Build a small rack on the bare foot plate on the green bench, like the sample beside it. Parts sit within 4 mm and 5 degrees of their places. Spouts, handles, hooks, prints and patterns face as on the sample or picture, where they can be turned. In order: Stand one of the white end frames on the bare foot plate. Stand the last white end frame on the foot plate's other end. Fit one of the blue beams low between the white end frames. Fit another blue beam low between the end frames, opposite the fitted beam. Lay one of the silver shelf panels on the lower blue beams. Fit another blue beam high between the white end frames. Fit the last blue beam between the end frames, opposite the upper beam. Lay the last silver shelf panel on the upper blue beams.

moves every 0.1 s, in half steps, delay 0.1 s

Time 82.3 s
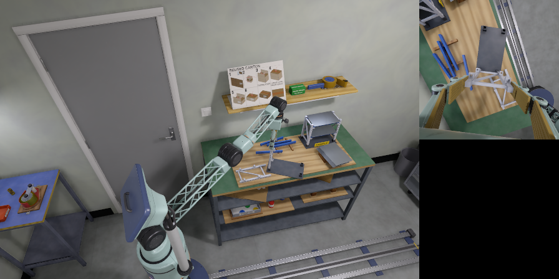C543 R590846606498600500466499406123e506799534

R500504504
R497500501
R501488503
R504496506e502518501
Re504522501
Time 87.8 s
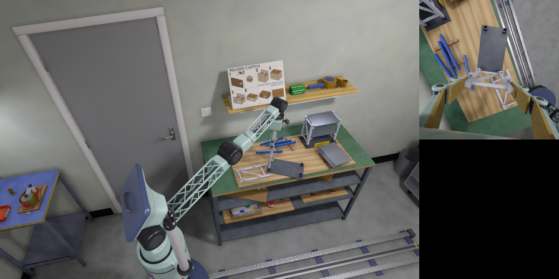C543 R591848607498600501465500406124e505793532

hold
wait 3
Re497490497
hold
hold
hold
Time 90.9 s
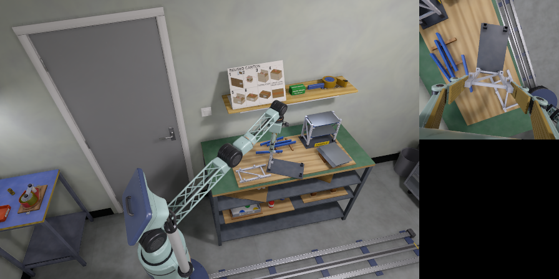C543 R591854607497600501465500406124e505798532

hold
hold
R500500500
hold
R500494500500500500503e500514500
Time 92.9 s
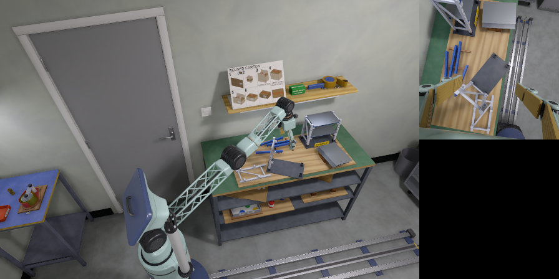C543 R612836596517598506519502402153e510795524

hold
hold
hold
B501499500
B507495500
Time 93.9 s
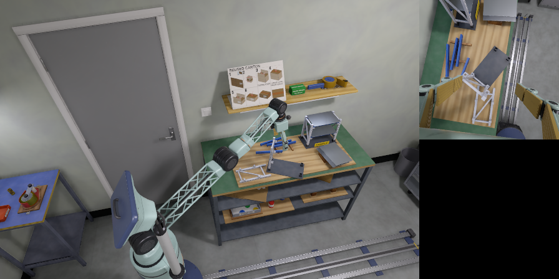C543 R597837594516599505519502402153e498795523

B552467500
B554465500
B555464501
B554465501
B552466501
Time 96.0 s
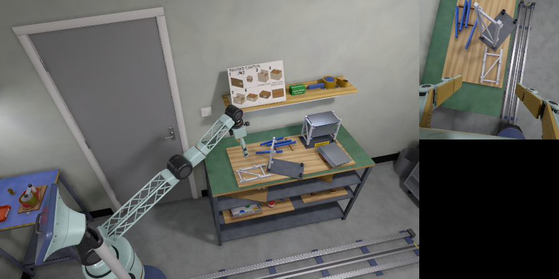C543 R530836585517598506520502402153e429796513

R500530500e500530500
R500544500e503550503
R500552500e507576505
R500554500e507576505
R500548500e502548501
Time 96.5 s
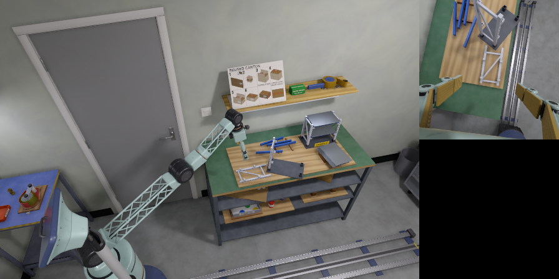C543 R530845585517598506520502402153e430808513

R497538497e498530499
R498538499e498536499
R500542500e500540500
R500542500e498534499
R498536499e498534499
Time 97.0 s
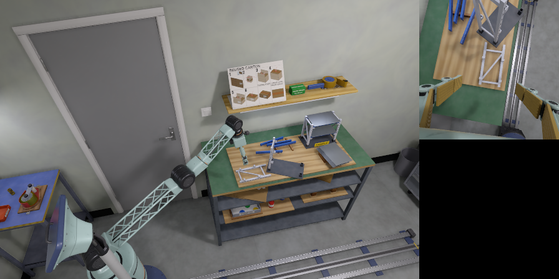C543 R530859585517598505520502402153e430823514

R500538500e500538500
R500536500e497526497
R500524500e490494492
Re491488495
hold
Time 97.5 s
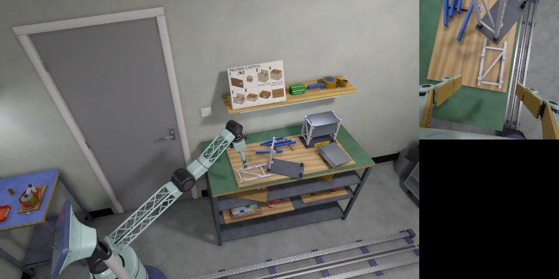C543 R530868585517598505520502402153e429827513

hold
hold
hold
R501522498499500502500
R503548499499500504500
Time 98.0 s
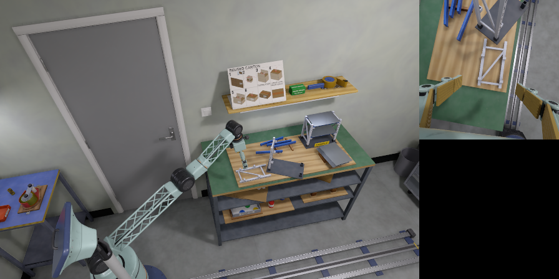C543 R530867585517598506520502402153e429826513

R504578501497500507500
R500590500496500509500
R499588497497500507500
R502588501497500507500
R500572500e507530503
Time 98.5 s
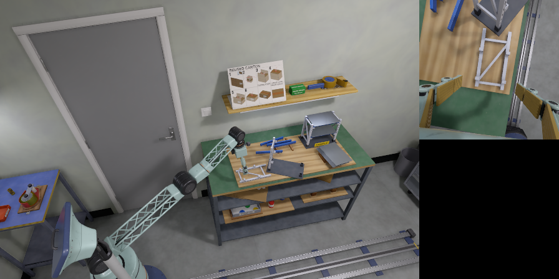C543 R531889585511599503520501402153e432840514

R495534496499500504500e504522500
R503524503e504518501
Re501496498
R498494499
hold
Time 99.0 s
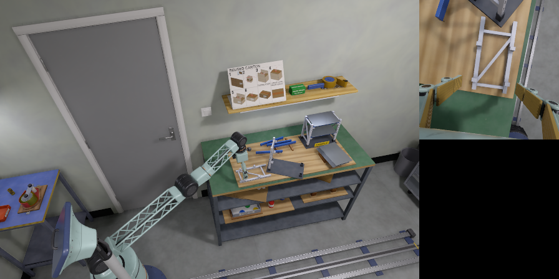C543 R530897584508600502519500402153e432843514

hold
R501516496499500502500
R504536495499500504500e501488492
R504546495499502504500e502494494
R503542497499502502500e503498499
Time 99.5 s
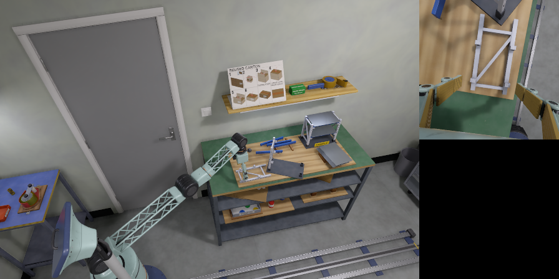C543 R531901584506600501519500402153e433843514

R503538499499500502500e500488496
R500530500e500472496
R500514500e500472496
Re498484499
R502500501
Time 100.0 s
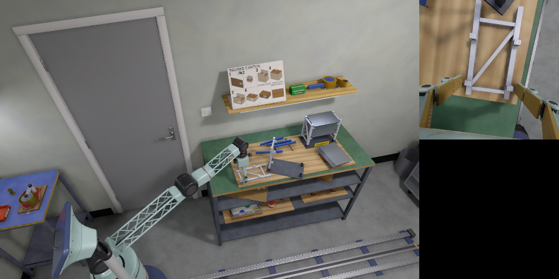C543 R531910583504600500519500402153e433840513

R501498503502500501470
Re501502498
R502504501500500500500
hold
hold
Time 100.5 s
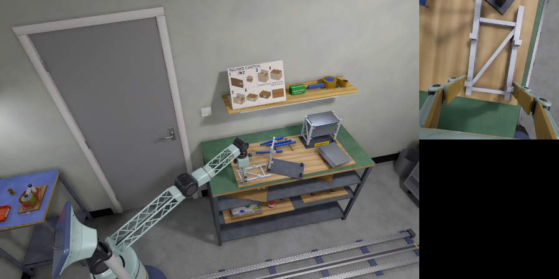C543 R531910583504600501519500402126e433839512

hold
R500500500500500500495
hold
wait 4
R504482501501500498500
R506462502501500496500
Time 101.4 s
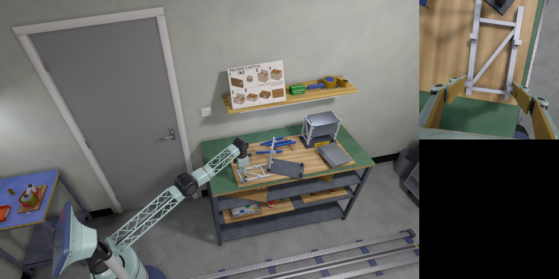C543 R531910583504600501519500402126e433839512

R510448502501500492500
R512446502501500492500
R516446504502500490500
R518452504504500491500
R519448505504500489500
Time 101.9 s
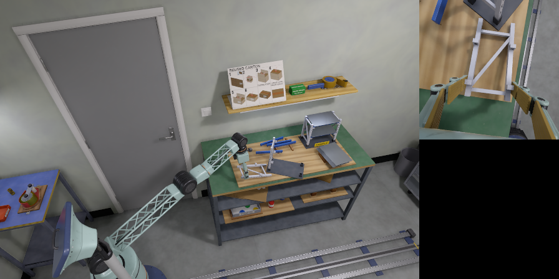C543 R534897583511599502519500402126e431833512

R525450507502500488500
R527452508503500486500
R528456506503500486500
R526456505503500486500
R525472507502500490500
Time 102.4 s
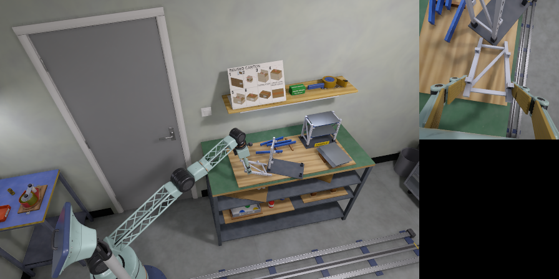C543 R540884585522597504519500402126e429825511

R516482504
Re497488497
Re494472493
R499494502503500499490e498482495
Re499496497
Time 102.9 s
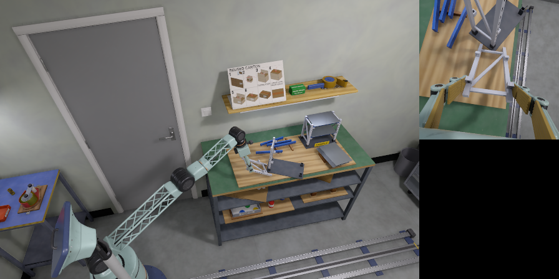C543 R542881585525597504519500402126e429825512

R500500500
hold
hold
hold
hold
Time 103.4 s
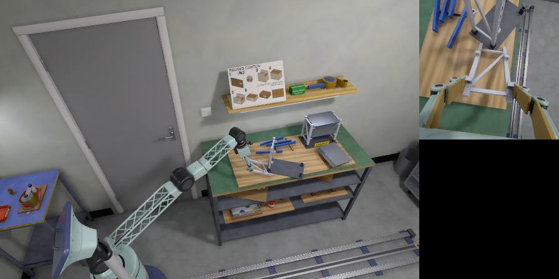C543 R542882585525597505519500402126e428823511

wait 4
R499482502e515564512
R497466501501500498500e514566514
R494460498499500497500e502524507
R491450496500500496500
R493450502
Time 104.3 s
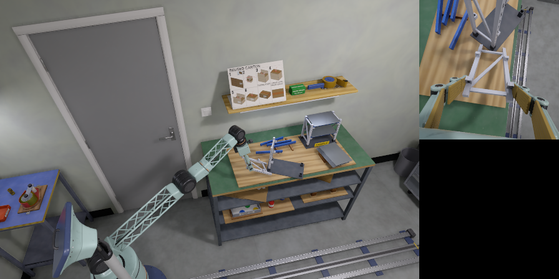C543 R541874585526596505519500402126e430831513

R494458500499500497500
R491450496501500496500
R500464506
R500494500
R494486498
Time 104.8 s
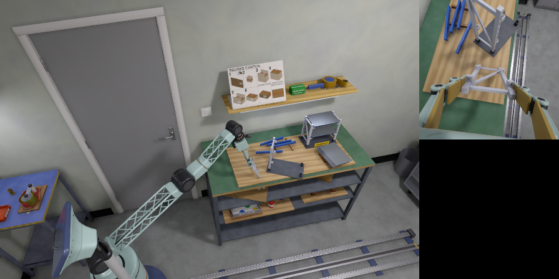C543 R540866585528596506519500402126e428827513

hold
hold
R485476490497500501500e499500502
R470464478494500504500e497488501
R461454468493496508500e495474496
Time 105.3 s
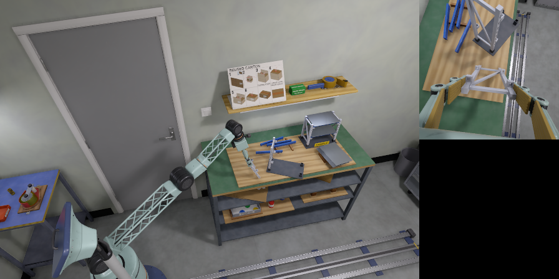C543 R538863584527596505519500402126e428823512

R459454466490490509500e493466491
R474470473489478507500e495472492
R489490485490468503500e500484496
R499498491491464501500e501492496
R501496492492464499500e503496497
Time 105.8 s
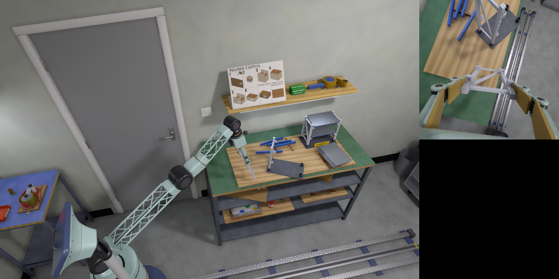C543 R531854578522598501534493406126e427818511

R503492493492464499500e503498497
R503496493492464499500e504498500
R502496494492464499500e503496497
R502496494494464500500
R502496494494464500500
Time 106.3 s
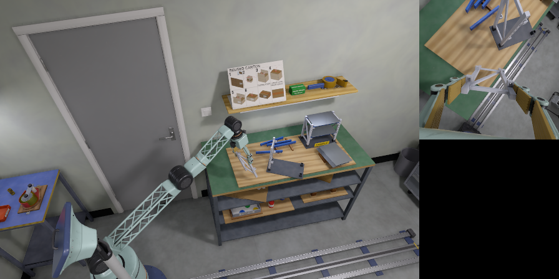C543 R532854575521598501565487425126e427817510

R503496493492464499500
R503496493492464499500
R499494491492466499500
R504494495492464499500
R503502493491464501500e495466490
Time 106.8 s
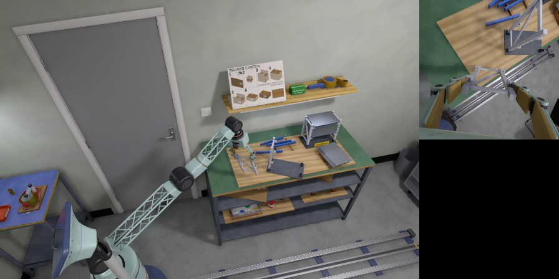C543 R533853574521598502588482457126e428818508

R497486490494464500500e501490496
R511494500494464498500e505510498
R500504489489464500500e501496496
R502488494494464498500
R504500495494466500500
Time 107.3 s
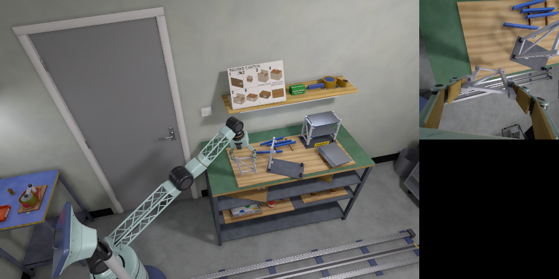C543 R533852571520598500597480489126e428816507

R503502493491466501500
R498492489492464499500e496472492
R504488495494464498500e505506498
R507502494494464500500e507502498
R500494489491464501500e500494494
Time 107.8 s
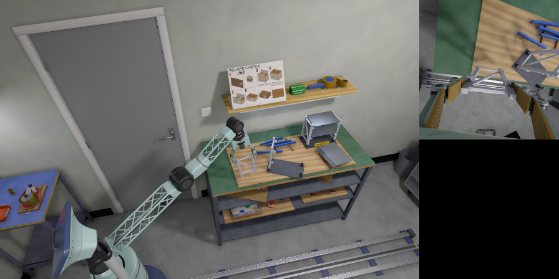C543 R534852570519598501595481525126e429816506

R505492493494464498500
R504502495492464499500
R501504492491464501500
R495494490491466501500
R506488496494464498500
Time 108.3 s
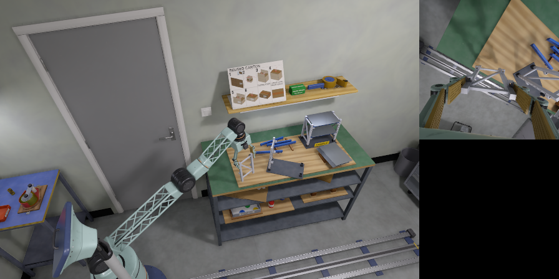C543 R534853567518598499580486558126e430817506

R507506494491464501500
R498492489491464501500
R507488498496464499500
R502506494493466502500
R500492494494468498500
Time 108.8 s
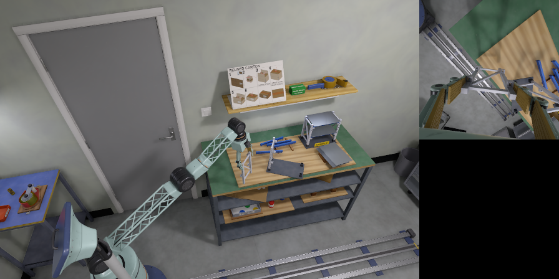C543 R535852565518598499555491583126e430815504

R503494497496476499500e503496499
R501508496495484502500
hold
R512488513504498495500
hold
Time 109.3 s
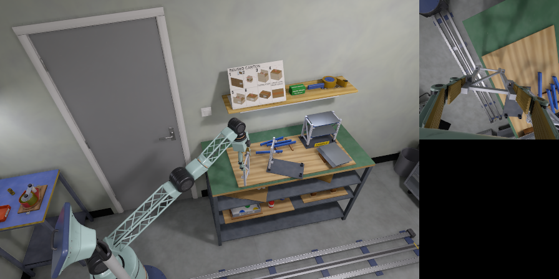C543 R535850565519598500536493593126e430815504

hold
R502496501
R499496497e502498501
R498484499e498484499
R499474502e498470499
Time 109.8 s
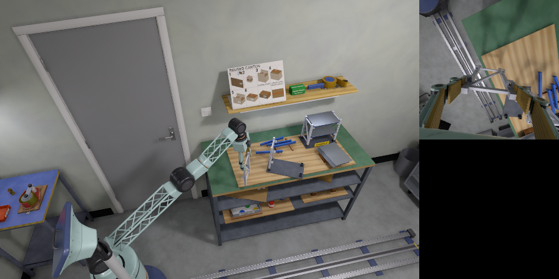C543 R535851564518598499537494593126e430815504

R500466500e500464500
R500456500e498456499
R500452500e495446496
R499442502e493438495
R500444500e497446497
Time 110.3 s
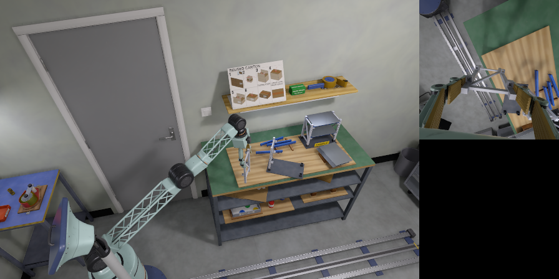C543 R535842564518598499537494593126e429803503

R502452501e498454499
R502458501e500458500
R500456500e500458500
R502450501500498500500e498454499
R500452500e498452499
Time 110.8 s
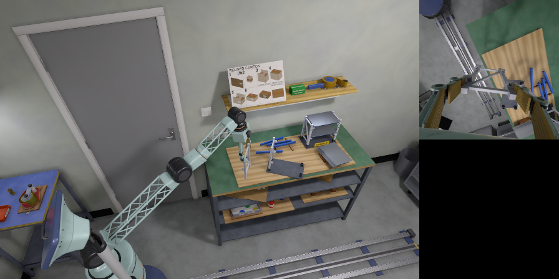C543 R535828564519598499537494593126e429790503

R500452500e498454499
R501452503e500456500
R500454500e500456500
R500452500e500454500
R500454500e500456500
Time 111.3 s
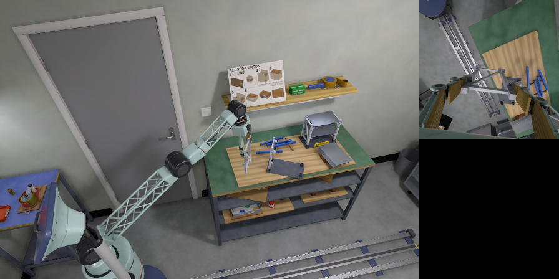C543 R535816564519598499536494593126e429777503

R500452500e498454499
R500452500e498454499
R500452500e498454499
R501454503e500456500
R500452500e500454500
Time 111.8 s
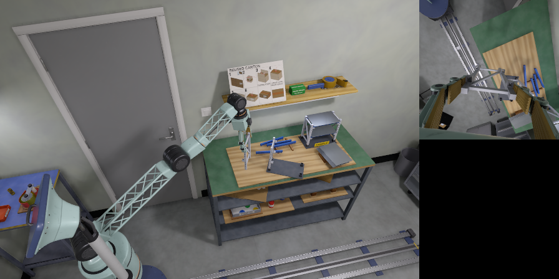C543 R535803564519598499536494593126e429765503

R500450500e498454499
R500452500e500454500
R500456500e500460500
R500464500e503468503
R500472500e505482504
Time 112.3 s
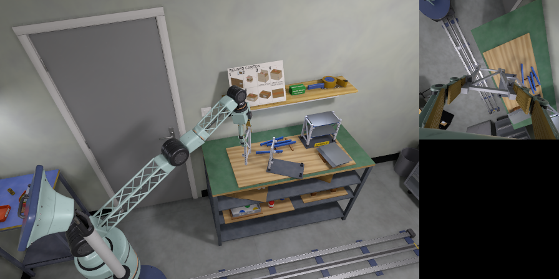C543 R535791564519598499536494593126e429753503

R500480500e503490503
Re503498503
R498494499e504500501
Re502500501
hold
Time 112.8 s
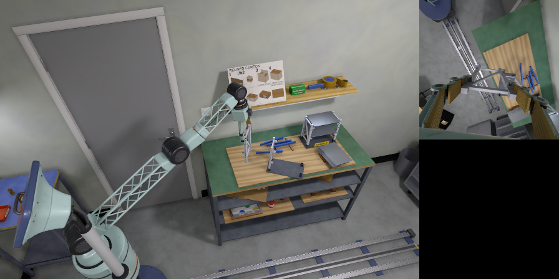C543 R535787564519598499536494593126e430751504

hold
hold
B496502500
B490506500
B482512500
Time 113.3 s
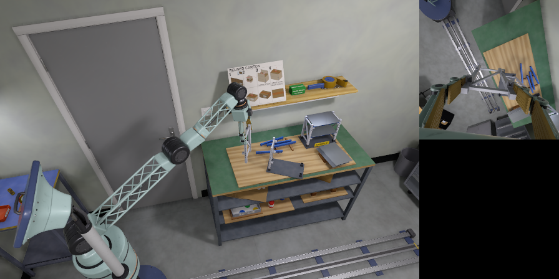C543 R536786565519598499536494593126e432752504

B474517500
B466522501
B460526501
B455530501
B451533500
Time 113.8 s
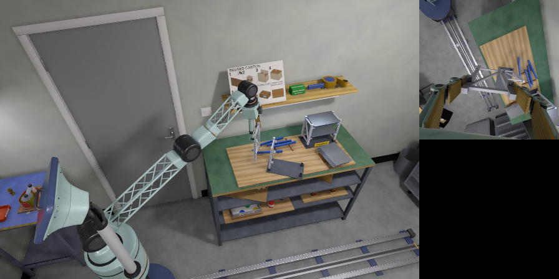C543 R554787568519598499536494593126e449751507

B447534501
B444536501
B443538501
B444537501
B445536500
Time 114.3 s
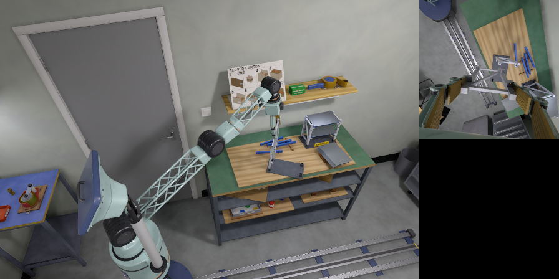C543 R592787574519598499536494593126e490751514

B448535500
B451533501
B455529501
B461525501
B468521500
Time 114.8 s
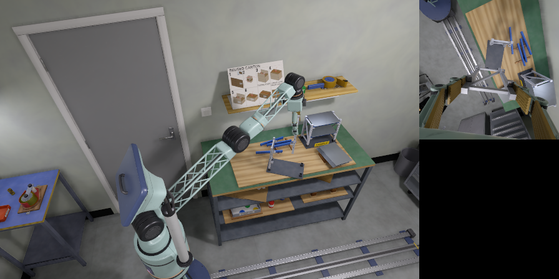C543 R621787580518598499536494593126e516751518

B475517500
B482512500
B490506500
hold
hold
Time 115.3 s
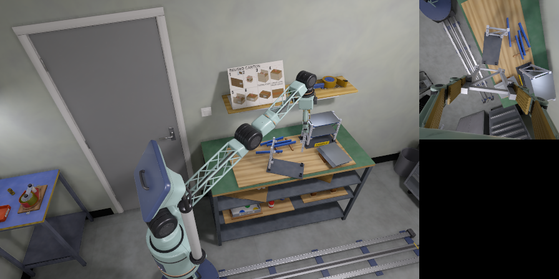C543 R636788582518598499536494593126e531751520

hold
hold
hold
hold
hold
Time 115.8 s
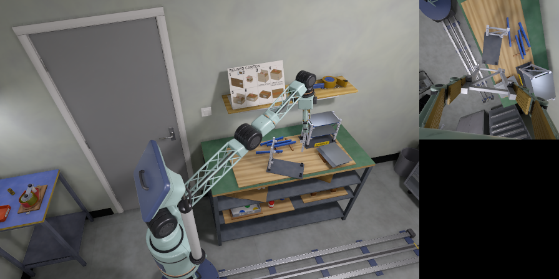C543 R635787582518598499536494593126e531751521

hold
hold
R506518502500500500500
R511542504
R518570509497500501500
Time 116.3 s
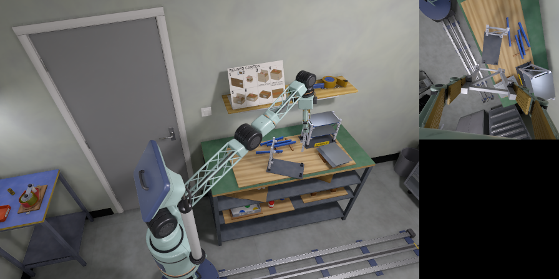C543 R636789582519598499536494593126e533758522

R519588507497500503500
R513586505497500503500
R526590512500500500500
R521606508496500505500
R515590506e512550507
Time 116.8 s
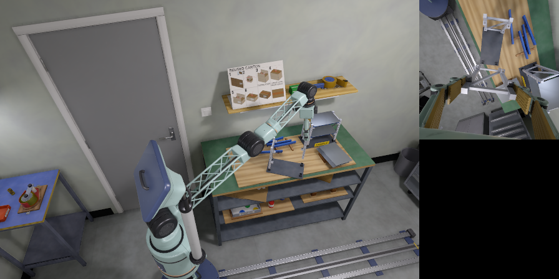C543 R641812584516599497536497593126e536768523

R518588509500498500500
R521606508
R507578498497500503500e501496496
R509546504
R506544502e500474496
